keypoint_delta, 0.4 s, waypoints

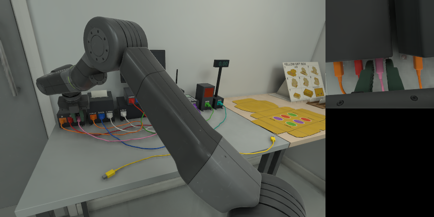R -374 350 682, -11 94 32, 94 0 34, 19. Base. Camera 1195, 1 39 92, 100 -3 0

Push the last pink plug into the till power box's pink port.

R500498498504500502496500498 B500500500
